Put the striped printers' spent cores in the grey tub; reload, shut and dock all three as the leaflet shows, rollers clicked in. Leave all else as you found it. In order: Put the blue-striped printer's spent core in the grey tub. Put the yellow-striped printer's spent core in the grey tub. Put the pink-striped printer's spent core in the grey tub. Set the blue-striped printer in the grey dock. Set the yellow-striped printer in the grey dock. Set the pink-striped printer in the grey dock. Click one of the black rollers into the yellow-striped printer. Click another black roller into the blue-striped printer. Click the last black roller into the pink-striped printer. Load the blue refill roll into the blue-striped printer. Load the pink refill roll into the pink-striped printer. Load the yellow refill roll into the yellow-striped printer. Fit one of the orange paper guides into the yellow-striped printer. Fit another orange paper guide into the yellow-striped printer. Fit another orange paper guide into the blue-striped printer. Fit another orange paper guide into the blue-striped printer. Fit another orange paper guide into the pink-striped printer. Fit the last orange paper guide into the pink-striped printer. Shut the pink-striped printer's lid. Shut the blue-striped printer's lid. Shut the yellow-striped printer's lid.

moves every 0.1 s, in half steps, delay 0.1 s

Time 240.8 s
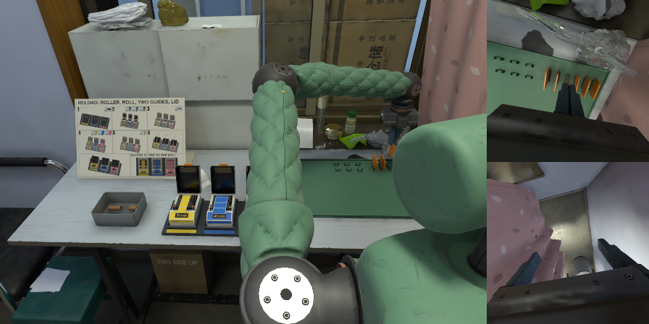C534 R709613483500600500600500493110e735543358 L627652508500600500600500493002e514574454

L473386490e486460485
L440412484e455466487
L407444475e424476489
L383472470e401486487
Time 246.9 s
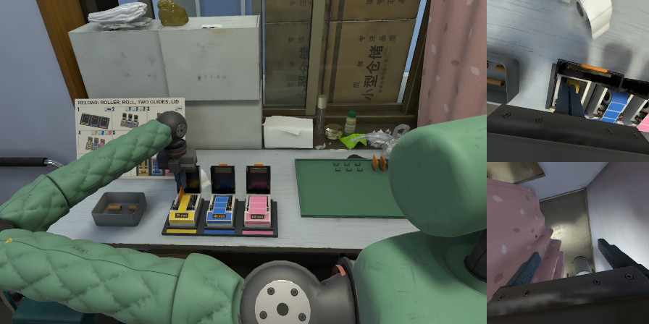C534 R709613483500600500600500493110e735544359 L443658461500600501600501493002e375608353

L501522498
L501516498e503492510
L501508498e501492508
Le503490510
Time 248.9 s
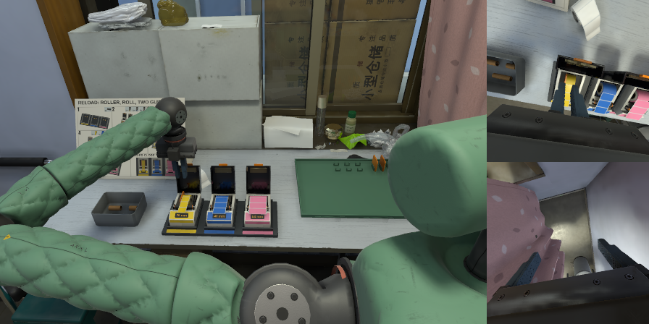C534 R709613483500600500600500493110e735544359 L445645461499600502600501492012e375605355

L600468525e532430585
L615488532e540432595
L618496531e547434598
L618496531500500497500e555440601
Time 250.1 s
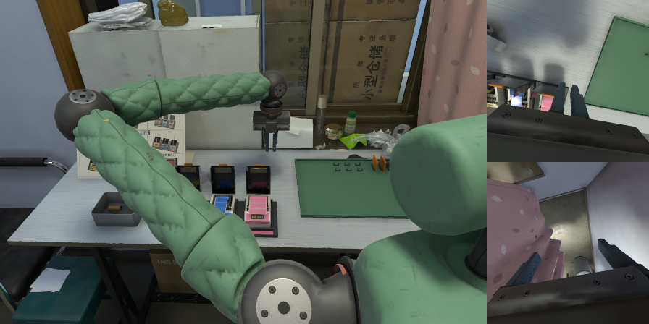C534 R709613483500600500600500493110e736544359 L518639482499600501600501492012e411570409

L615496532e603478582
L614496533e603486577
L613498532e605494573
L615498532e610496570
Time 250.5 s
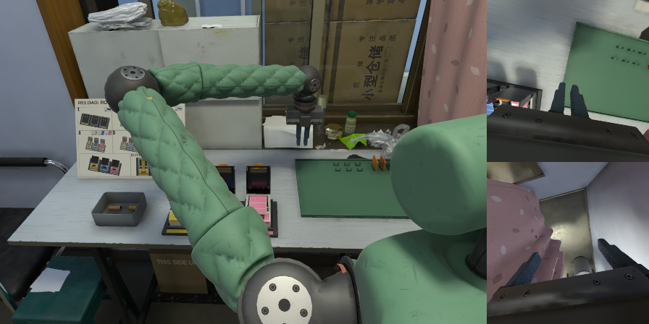C534 R709613483500600500600500493110e736544359 L548639490500600501600501492012e438563430

L615496532e614498565
L617496533e619500561
L613500532
L605508529
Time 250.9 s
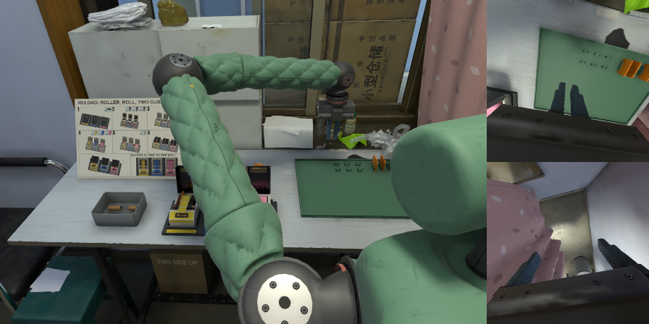C534 R709613483500600500600500493110e736544359 L571639496500600501600500492012e456562439

L601518528501498498503e609524547
L588524524e601524538
L581532521e593530535
L572538520e587538533
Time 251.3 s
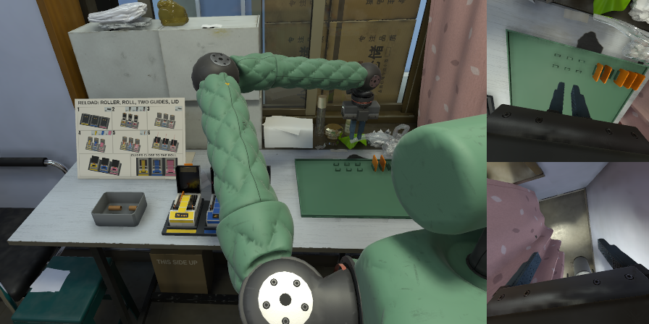C534 R709613483500600500600500493110e735544359 L592644502500600500600500493015e477564447

L568544519e582542530
L562546517e577544526
L555542515e572542523
L545534513
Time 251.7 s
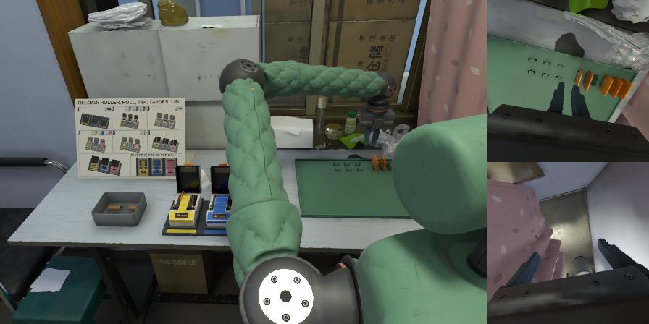C534 R709613483500600500600500493110e735544359 L607654507500600500600500493015e493571452

L533524509
L516512505
L507504500
L501502498
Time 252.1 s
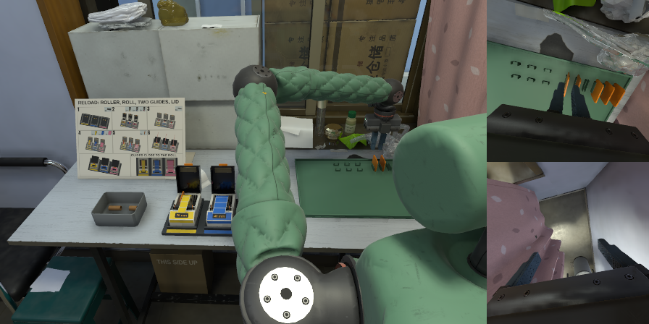C534 R709613483500600500600500493110e735543358 L614659509500600501600500493015e501575455

hold
L498500499
hold
hold
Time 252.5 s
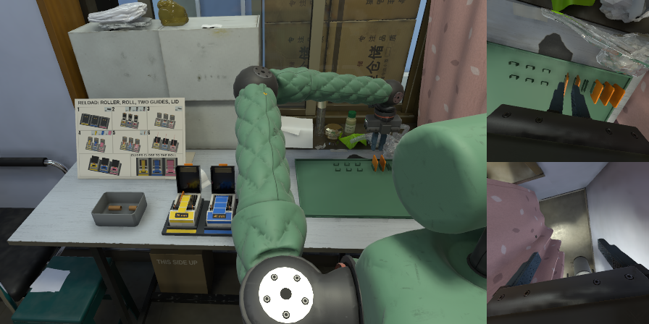C534 R709613483500600500600500493110e735543358 L614660509500600501600500493015e502576455

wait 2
L497498498
L494498498
hold
L497496498
hold
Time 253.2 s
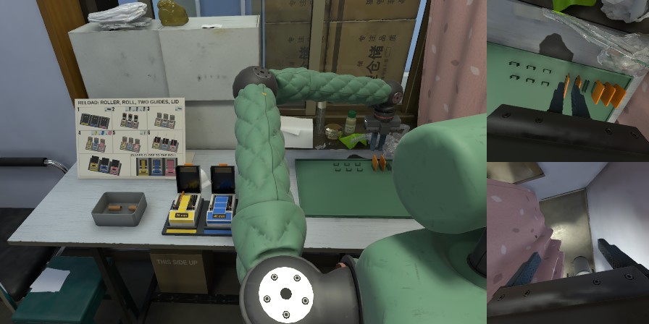C534 R709613483500600500600500493110e735543358 L614660509500600501600500493015e501576455

hold
L499510502499502502500
L500524503
L502528501
L500522500e518522506
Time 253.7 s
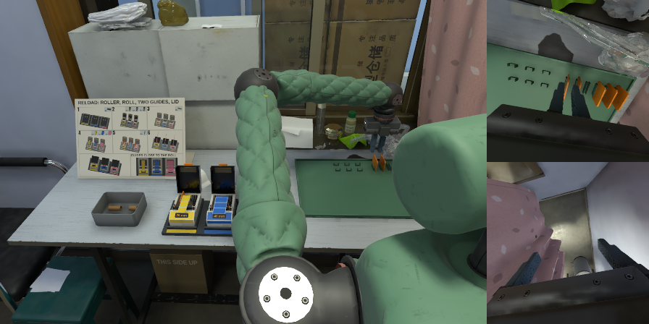C534 R709613483500600500600500493110e735543359 L614664509499600500600501492015e502579456

L497518498e518518506
L497510498
L498502499
L498500499
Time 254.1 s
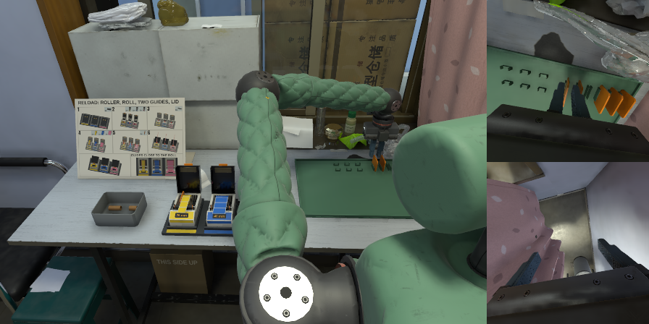C534 R709613483500600500600500493110e735543358 L614667509499600500600501492015e503579456

L498498499500500500485
hold
hold
hold
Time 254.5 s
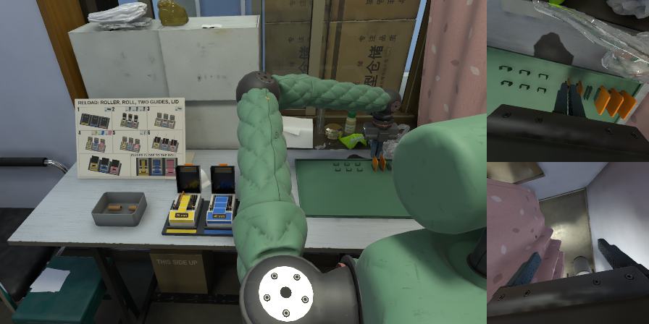C534 R709613483500600500600500493110e735543358 L614668509499600500600501493002e503580456

hold
hold
L498484499
L497472498
L494456495
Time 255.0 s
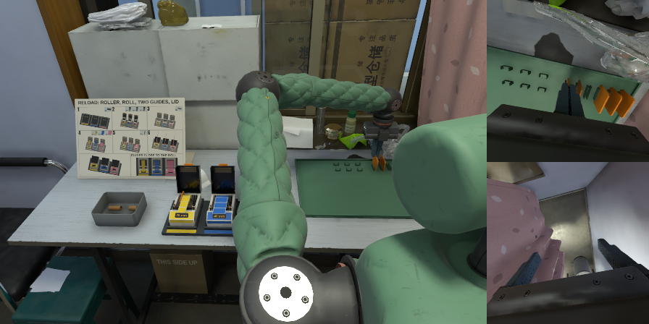C534 R709613483500600500600500493110e735543358 L614666510499600500600501492002e503579456

L487446493e498488496
L467434488e479476492
L444426482e456468486
L429416478498500499500e441466482
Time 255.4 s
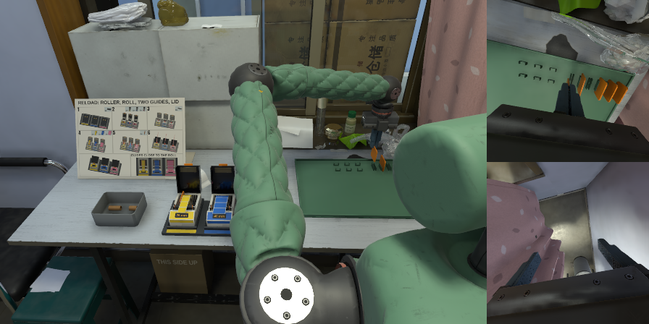C534 R709613483500600500600500493110e735543358 L607652507499600501600501493002e495570453

L422412475e435464478
L414416472e430466474
L408426470e424474472
L397442468e415484471
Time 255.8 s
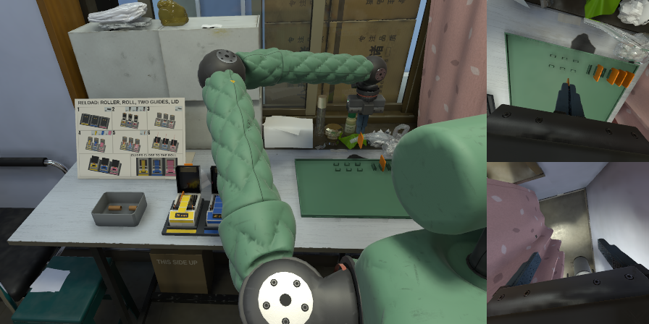C534 R709613483500600500600500493110e735544358 L592636503500600500600500492002e481563447

L391462466e409494469
L385480464e407500465
L379490462e402508461
L379496462e402516459
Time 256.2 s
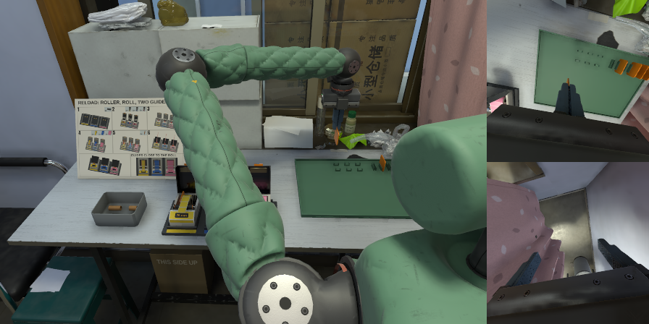C534 R709613483500600500600500493110e736544359 L568629495500600501600500492002e458559438

L381498463e404520455
L383498465e409520452
L383498465e413520447
L381500463e411526443
